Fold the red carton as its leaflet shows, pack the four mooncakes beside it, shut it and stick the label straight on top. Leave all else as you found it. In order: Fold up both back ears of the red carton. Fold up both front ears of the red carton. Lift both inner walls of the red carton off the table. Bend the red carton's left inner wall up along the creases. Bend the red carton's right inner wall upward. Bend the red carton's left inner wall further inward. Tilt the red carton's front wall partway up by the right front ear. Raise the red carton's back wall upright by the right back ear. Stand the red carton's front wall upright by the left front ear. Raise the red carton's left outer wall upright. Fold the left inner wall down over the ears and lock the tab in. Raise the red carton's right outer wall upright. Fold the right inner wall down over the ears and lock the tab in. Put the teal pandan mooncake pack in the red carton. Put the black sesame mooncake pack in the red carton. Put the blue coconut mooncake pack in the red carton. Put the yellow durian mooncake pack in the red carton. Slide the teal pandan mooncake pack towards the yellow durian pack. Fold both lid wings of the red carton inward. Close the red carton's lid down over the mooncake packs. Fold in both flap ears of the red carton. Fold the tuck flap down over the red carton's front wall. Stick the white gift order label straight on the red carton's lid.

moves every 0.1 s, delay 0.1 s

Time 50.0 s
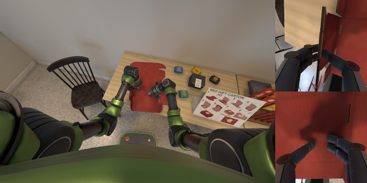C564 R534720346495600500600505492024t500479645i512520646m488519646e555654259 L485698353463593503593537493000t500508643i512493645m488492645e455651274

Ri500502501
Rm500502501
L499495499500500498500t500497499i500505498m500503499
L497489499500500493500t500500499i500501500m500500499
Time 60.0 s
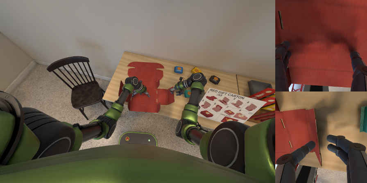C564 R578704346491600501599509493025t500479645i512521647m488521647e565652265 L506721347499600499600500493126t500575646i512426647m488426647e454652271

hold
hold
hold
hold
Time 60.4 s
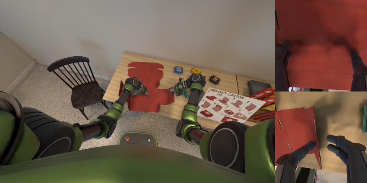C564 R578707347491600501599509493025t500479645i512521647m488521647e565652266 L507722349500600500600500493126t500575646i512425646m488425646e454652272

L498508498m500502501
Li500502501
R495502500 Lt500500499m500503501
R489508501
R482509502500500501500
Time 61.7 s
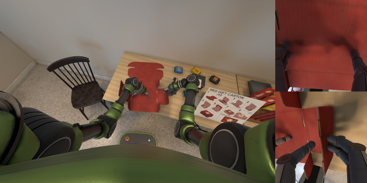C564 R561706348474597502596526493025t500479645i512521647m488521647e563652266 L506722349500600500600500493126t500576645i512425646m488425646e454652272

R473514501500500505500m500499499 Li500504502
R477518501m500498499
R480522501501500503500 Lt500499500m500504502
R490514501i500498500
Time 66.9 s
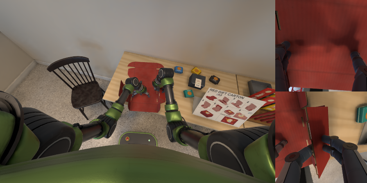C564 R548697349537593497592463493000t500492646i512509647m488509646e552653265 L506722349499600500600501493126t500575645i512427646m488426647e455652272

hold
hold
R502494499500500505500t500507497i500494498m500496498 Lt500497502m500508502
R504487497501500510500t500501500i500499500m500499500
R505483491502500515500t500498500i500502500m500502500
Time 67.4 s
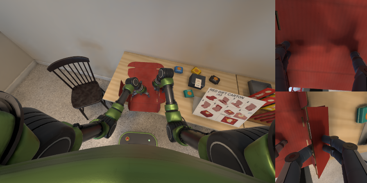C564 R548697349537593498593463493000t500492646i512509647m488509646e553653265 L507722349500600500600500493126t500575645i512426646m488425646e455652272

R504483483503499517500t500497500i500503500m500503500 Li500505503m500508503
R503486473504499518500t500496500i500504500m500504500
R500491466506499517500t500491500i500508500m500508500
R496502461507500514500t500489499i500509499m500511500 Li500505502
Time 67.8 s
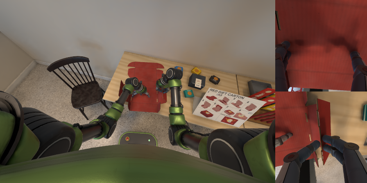C564 R549691345519598501598481493006t500489646i512512647m488512646e555654259 L507722348500600501600500493126t500575646i512426647m488426646e455652272

R492512459507500511500m500508500
R490521458507500508500m500504500
R489523460506499506500i500502500
R492518471505499504500
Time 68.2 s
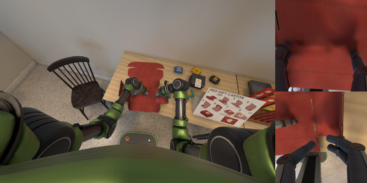C564 R547694331504599510600497492025t500479645i512520646m488521646e555655241 L507722349500600501600500493126t500575646i512426647m488426646e455652272

hold
hold
hold
hold
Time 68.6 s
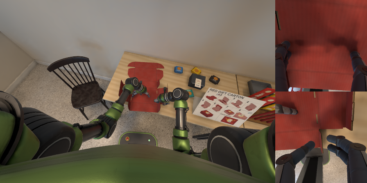C564 R545698324500599514600501493026t500478645i512521646m488521646e554655230 L507722349500600501600500493126t500575646i512426647m488426646e455652272

hold
hold
R495498507499501500500 L496488499499500499500t500491500i500509500m500511501
R490496515498501500500 L493468500499500498500t500488500i500512500m500513500
R486495522497501500500 L490449502499500497500
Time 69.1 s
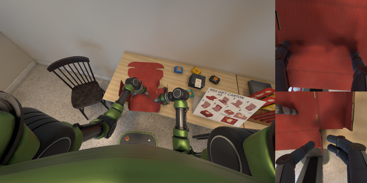C564 R545698325501599514600500493026t500478645i512521646m488521646e554655231 L506721349500600500600500493126t500574646i512428647m488429647e454652272

R484496523497500500500 L488441503500501497500t500490499i500509499m500509499
R482499525496500501500 L480444503500501497500t500490499i500510499m500511499
R479503528495500503500 L471449503500500497500t500489500i500511500m500512500
R477507533494500504500 L462455505499500496500t500488500i500511500m500512500
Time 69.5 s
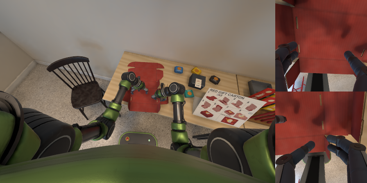C564 R539697332501599510600500492026t500478645i512521646m488521646e555655239 L502703349503600500600497492098t500559646i512443647m488444647e452653269

R476512534493500504500 L457459507499500496500t500489500i500511500m500506500
R480519530494500503500 L453467507499500496500t500495500i500505500m500505500
R484528522496500503500 L449475506499500496500t500496500i500505500m500504500
R491538512 L446486505499500496500t500497500i500502500m500504500
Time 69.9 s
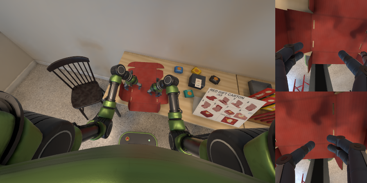C564 R532701343496600502600504492026t500478645i512521646m488521646e554654255 L489689351508600500599492492075t500546646i512454647m488454646e449653270

R496544504 L447495503499500496500t500491500i500506500m500507500
R499540500 L459507502500500496500t500498500i500502500m500502500
R500532499 L474517501500500497500t500501500m500499500
R501522499 L489526500500500497500i500499500
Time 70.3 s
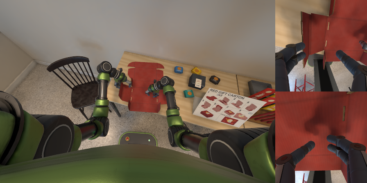C564 R529715346495600500600505492026t500478645i512521646m488521646e554654258 L471686353514599499599486492065t500541646i512458647m488459646e445653271

R501516499 L497528500500500498500t500502500m500498500
R501510499 L500521499
L500511499500500499500
L500503499
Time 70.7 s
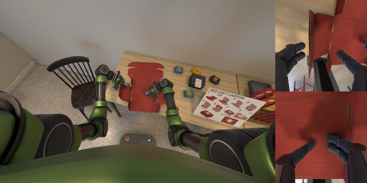C564 R530721346495600501600505492025t500478645i512520646m488520646e554654259 L469695353517599499598483492069t500544646i512458647m488457646e444653270

Ri500501501
Ri500501502m500501502
Ri500502502
hold
Rm500502502 L506498499
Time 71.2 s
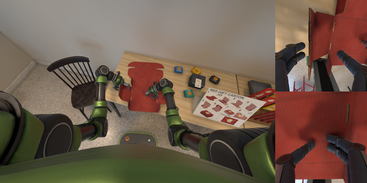C564 R530721347495600501600505492025t500478645i512519646m488520646e554654260 L469695354518598499598482492069t500544646i512458647m488457646e444653270

L516497499
Ri500503502m500502502 L525496498
L530496497
Rm500502502 L532497497
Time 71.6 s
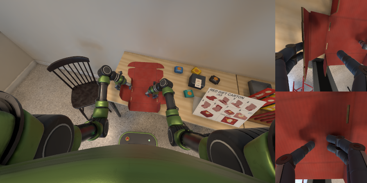C564 R530720347495600501600505492025t500478645i512520646m488520646e554654260 L474694353517598499598482492069t500544646i512457647m488457646e445653270

Ri500503502 L532500497500500499500
L530503497500500497500
Rm500503502 L528507497500500496500
Ri500504502 L523512498500500495500
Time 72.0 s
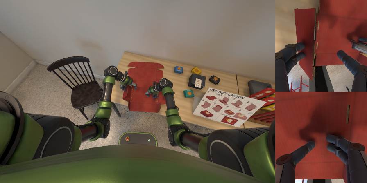C564 R530720347495600501600505492025t500478645i512520647m488520646e554654260 L485694352519598499598481492070t500544646i512457647m488457646e447653270

L516519499500500495500
L507524499500500495500
L499526500499500495500m500501500
Rm500503502 L494526500499500495500
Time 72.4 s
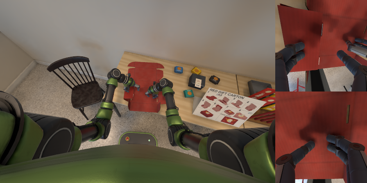C564 R530720347495600501600505492025t500478645i512520647m488520647e554654260 L490700352524597498597476492070t500544646i512457647m488457646e448653269

Ri500505502 L492526501499500495500
Rm500504502 L493525500500500495500
L493524500500500496500
Ri500505501 L495519500500500497500
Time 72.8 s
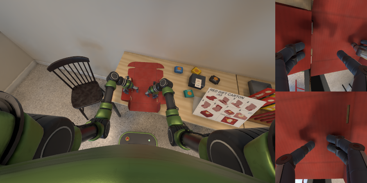C564 R530720347495600501600505492025t500478645i512520647m488520647e554654260 L488709352529596497595471492070t500544646i512457647m488457646e447653270

L497512500
L499498500500500500500
L499483500501500503500
L498472500501500505500
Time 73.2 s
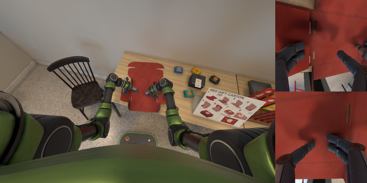C564 R530720347495600501600505492025t500478645i512520646m488520647e554654260 L487712352530595497595469492069t500544646i512458647m488458646e446653270

L496468500501500507500m500499500
L491469500500500507500i500499500
Ri500505502 L484472501500500508500
L479473501500500509500i500499500
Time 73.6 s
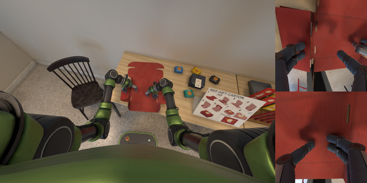C564 R530720347495600501600505492025t500478645i512520646m488520647e554654260 L484702352523597498597477492069t500544646i512458647m488457646e447653269

L479473501500500509500
L484471501501500509500
Rm500504501 L491468501501500509500
L497472500500500508500
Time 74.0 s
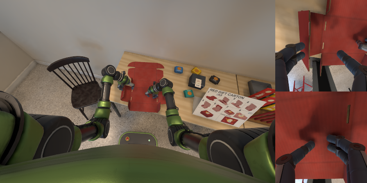C564 R530720347495600501600505492025t500478645i512520647m488520647e554654260 L478692353513599499599487492070t500544646i512457647m488457646e447653270

Ri500506501 L500482500500500505500
Rm500504502
Ri500506502
hold
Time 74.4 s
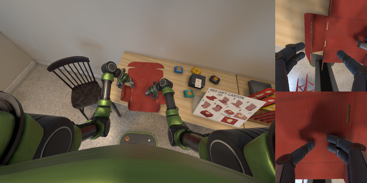C564 R530720347495600501600505492026t500478645i512520646m488521646e554654260 L477686353507600500599493492070t500544646i512457647m488457646e447653271

hold
R503487493501500500500m500504502 L506500498500500501500t500508500i500492500m500492500
R507469489502499498500 L512500497500500503500t500517500i500483500m500483500
R509452485503499497500i500502501m500502501 L517500495500500504500t500522500i500477500m500481500
R510447483503500497500i500497499m500498499 L519500494501500505500t500522500i500479500m500479500
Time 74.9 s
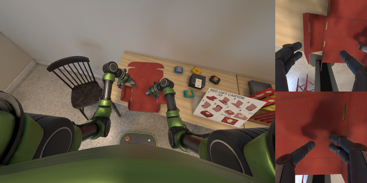C564 R531715344497600502600504492030t500478645i512525648m488524648e554654256 L479687352505600499600495492090t500554646i512447647m488447647e448653270

R511452480503500497500i500495498m500497498 L522503493501500504500
R513462478503500497500 L526508494t500510499i500490499m500490500
R516477474504500498500m500498499 L533517494500500502500m500494500
R518490471504500499500i500499500 L538524494i500497500
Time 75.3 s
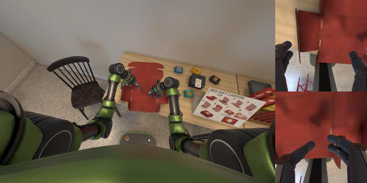C564 R535699338500600506600500493026t500478645i512521646m488521646e555655249 L487688351501600500600499492126t500573645i512428647m488429647e449653270

R520498467504500500500 L543528493t500501500
R521501467505500500500 L543529493
R518505471 L537532494
R513509478503500499500 L528536495
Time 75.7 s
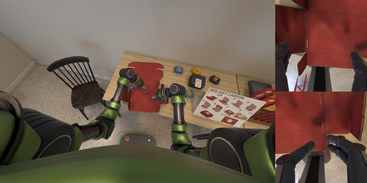C564 R541698328500599512600501493026t500478645i512521647m488521646e555655236 L501698348499600500600501492126t500575645i512426647m488426647e452653270

R507514487 L516541497
R503518494501500499500 L506544499
R501519498 L501543500
R500518499 L499538499
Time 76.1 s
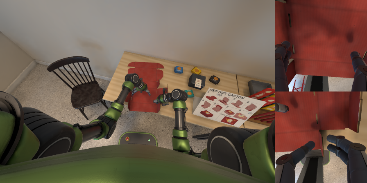C564 R544703324501599514600500493026t500478645i512521647m488521646e554655229 L507712348499600500600501492126t500575645i512426647m488426647e454652271

R499515499 L499531499
R499513499 L499524498
L500515499
hold
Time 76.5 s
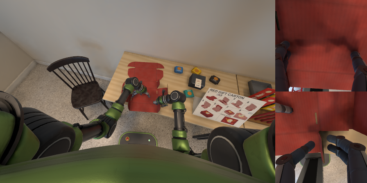C564 R544708324501599514600500493026t500478645i512521647m488521646e554655229 L507722348500600500600500492126t500575645i512425646m488425646e455652272

R500501500
Lm500502501
Li500502501m500503501
hold
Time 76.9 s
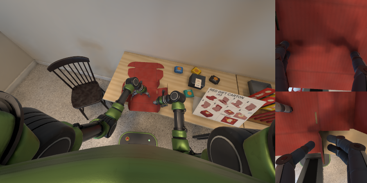C564 R544709324501599514600500493026t500478645i512521647m488521646e554655230 L507722349500600500600500492126t500575645i512425646m488424646e455652273

Li500503501
Lm500504501
R501499500 Lt500500501
Li500504502m500504502
Lm500505502
hold
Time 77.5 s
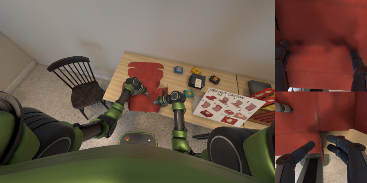C564 R545709324501599514600500493026t500478645i512521647m488521646e554655229 L507722349500600500600500492126t500575646i512425646m488425646e455652273

R500500501 Li500504502m500505502
hold
Rt500504500i500495500m500496500 Lt500499500
Li500505502
Rt500504500i500495500m500496500 Lt500499499
Rt500504500i500495500m500496500 Lm500506503
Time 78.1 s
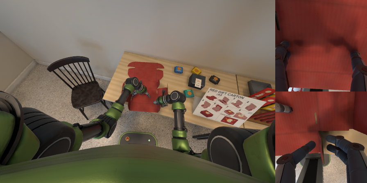C564 R545709324501599514600500493021t500480645i512518647m488518646e554655230 L507722349500600500600500492126t500575646i512425646m488425646e455652273

Rt500504500i500495500m500496500
Rt500504500i500495500m500496500
Rt500504500i500495500m500496500
Rt500504500i500495500m500496500 Lt500499501i500506502
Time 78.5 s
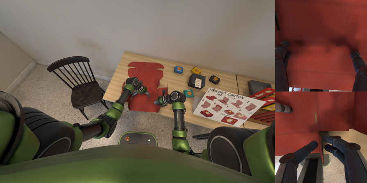C564 R544709324501599514600500493011t500485645i512512647m488514646e554655230 L507722349499600501600501492126t500575645i512425646m488425646e455652273

Rt500504500i500495500m500496500 Lm500507502
Rt500504500i500495500m500496500
Rt500504500i500495499m500496500
Rt500499500i500499499m500496500 Lm500507503
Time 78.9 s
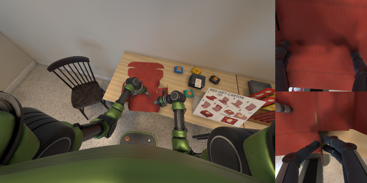C564 R545709324501599514600500493003t500489645i512508647m488510646e554655230 L507722349499600500600501492126t500576645i512426646m488425646e455652273

Rt500499500m500496500 Lt500498502
Rt500504498i500496498m500498499 Li500506502
Rt500511495i500491497m500495497
Rt500517492i500488495m500491495
